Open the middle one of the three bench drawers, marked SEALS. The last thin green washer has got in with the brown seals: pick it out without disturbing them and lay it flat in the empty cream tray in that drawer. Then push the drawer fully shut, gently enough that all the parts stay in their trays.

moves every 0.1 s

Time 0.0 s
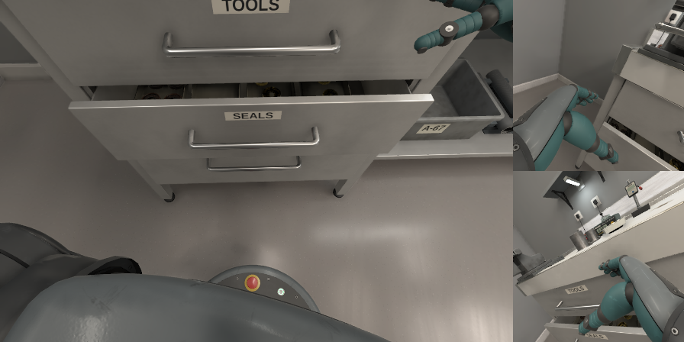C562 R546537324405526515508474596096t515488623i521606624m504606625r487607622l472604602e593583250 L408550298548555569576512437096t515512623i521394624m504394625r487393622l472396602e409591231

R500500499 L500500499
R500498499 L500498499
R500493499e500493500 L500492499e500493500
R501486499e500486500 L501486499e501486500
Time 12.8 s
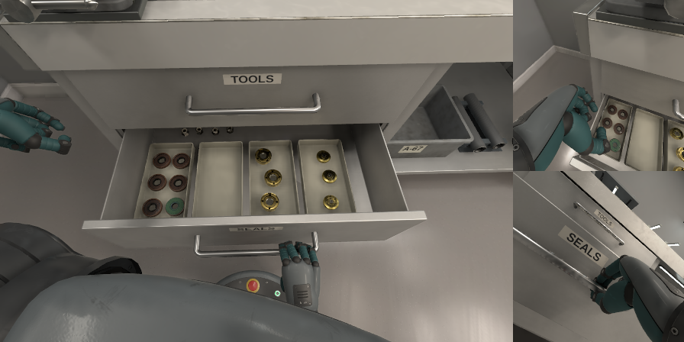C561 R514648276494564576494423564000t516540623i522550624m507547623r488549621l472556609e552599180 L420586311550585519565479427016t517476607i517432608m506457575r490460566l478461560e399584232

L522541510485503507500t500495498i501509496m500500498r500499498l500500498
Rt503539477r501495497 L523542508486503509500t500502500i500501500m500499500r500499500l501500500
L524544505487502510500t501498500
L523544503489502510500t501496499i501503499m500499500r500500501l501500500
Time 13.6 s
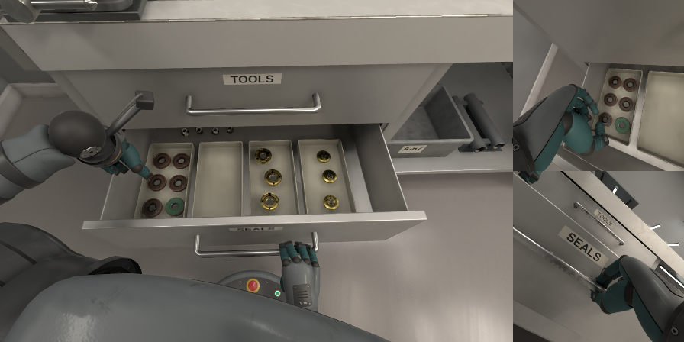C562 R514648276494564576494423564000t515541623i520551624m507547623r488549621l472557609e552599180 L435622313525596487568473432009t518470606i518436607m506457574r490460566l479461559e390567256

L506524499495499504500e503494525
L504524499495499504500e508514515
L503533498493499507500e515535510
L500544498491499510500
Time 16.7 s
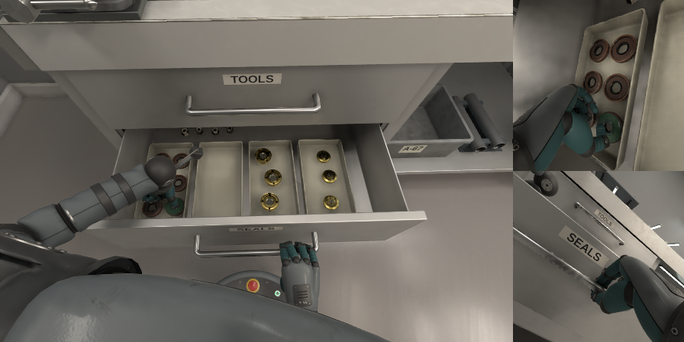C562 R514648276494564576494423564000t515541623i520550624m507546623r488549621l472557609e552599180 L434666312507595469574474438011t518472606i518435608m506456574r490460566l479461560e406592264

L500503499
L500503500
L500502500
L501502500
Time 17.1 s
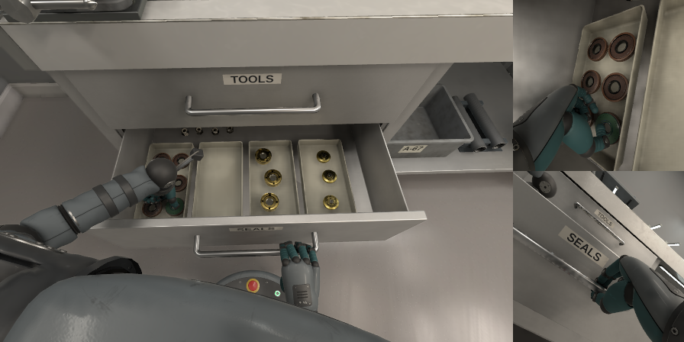C562 R514648276494564576494423564000t515541623i520550624m507546623r488549621l472557609e552599180 L434668312507595469574474438011t518472606i518435608m506456574r490460566l479461560e407593264

L501502499
L500502499
L500503499
L500503499
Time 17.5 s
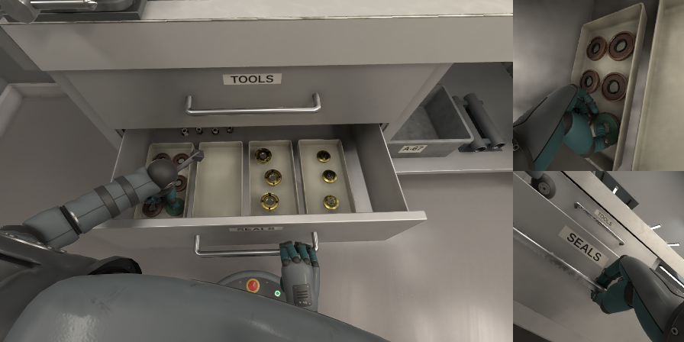C562 R514648276494564576494423564000t515541623i520550624m507546623r488549621l472557609e552599180 L434669312507595469574474438011t518472606i518435608m506456574r490460566l479461560e407593264

L501502500
L501502499
L500502499
L499502499
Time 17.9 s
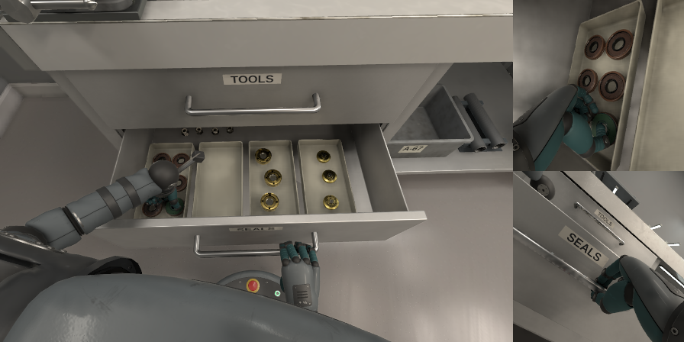C562 R514648276494564576494423564000t515541623i520550624m507546623r488549621l472557609e552599180 L434670312507595469574474438011t518472606i518435608m506456574r490460566l479461560e408594264

hold
hold
Rt502538478 L500498499503500504500
L499497498507500508500i500499501
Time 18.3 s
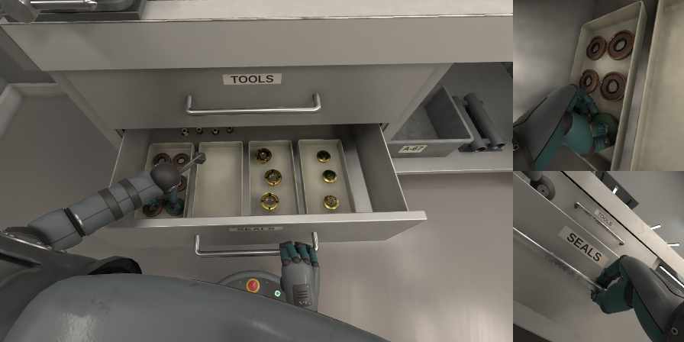C562 R514648276494564576494423564000t515541623i520550624m507546623r488549621l472557609e552599180 L434670312503596472575479437011t518472606i518435608m506456574r490460566l479461560e408594264

Rr501496498 L499497498507500508500
L499498499506500507500
L499499500
L499500501
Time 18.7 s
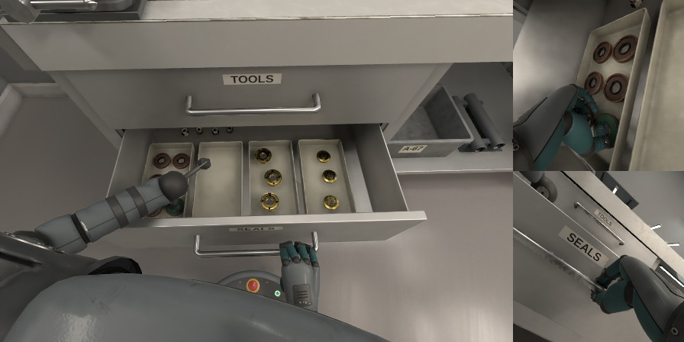C562 R514648276494564576494423564000t515541623i520550624m507546623r488549621l472557609e552599180 L433670313495598479576490436012t518472606i518434608m506456574r490460566l479461560e409595262

hold
hold
Ri499485493
hold
Ri498486493
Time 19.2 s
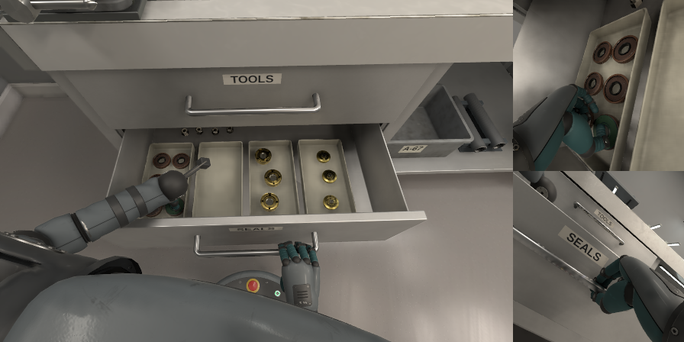C562 R514648276494564576495423564000t515541623i524550624m507546623r488549621l472557609e552599180 L433670313496598479576490436012t518472606i518434608m506456574r490460566l479461560e409595263

Ri496487494
Ri495488494
hold
Ri498485492 L500501500
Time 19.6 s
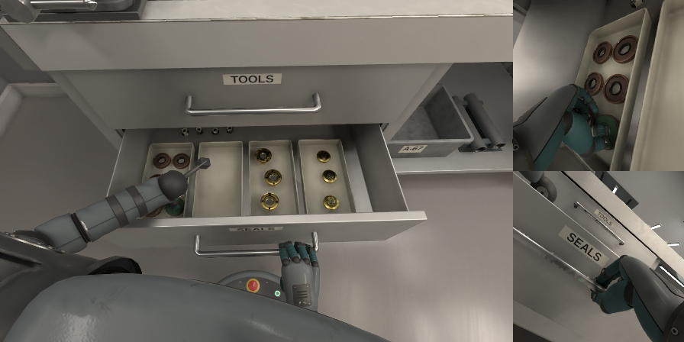C562 R514648276494564576495424564000t515541623i522551624m507546623r488549621l472557609e552599180 L433670313496598479576490436012t518472606i518434608m506456574r490460566l479461560e409595263

Ri498486493 L499501500
L499500500
L498499500
Ri501484492 L498499501
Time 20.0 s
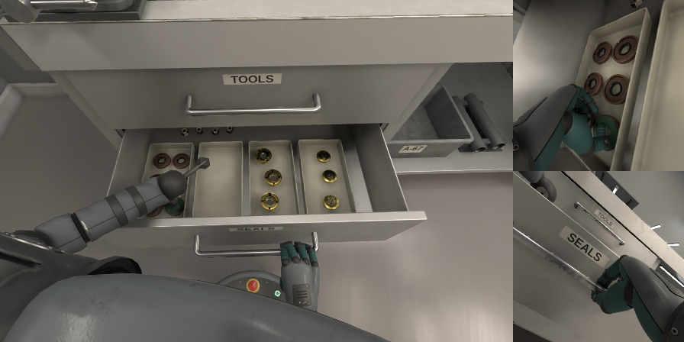C562 R514648276494564576494423564000t514541623i518550623m507546623r488549621l471557609e552599180 L432670313496598479576490436012t518472606i518434608m506456574r490460566l479461560e409595263

L499499501
L498498501
Ri499486493 L497499502
L497500502
